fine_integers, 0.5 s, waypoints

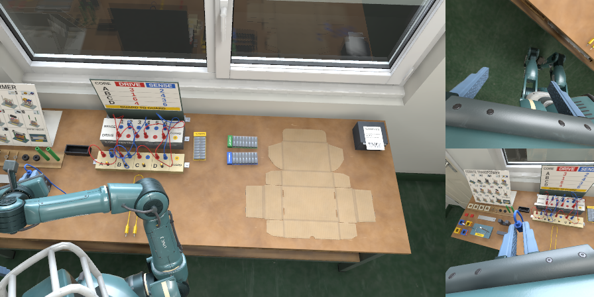R 400 37 1307, 75 2 -66, 3 -100 1, 13. L 226 271 1116, 0 0 -100, 0 -100 0, 110. Base. Camera -102 -321 2196, 42 -16 -89, -33 -94 1
40047,3743,130726,-28609,-542,-12836,1257,22561,27128,111606,31407,1,1,11000,0,0,0

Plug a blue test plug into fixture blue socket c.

40043,3680,130738,-28600,-538,-12841,0,22559,27079,111620,31415,2,1,11000,1110,3589,142
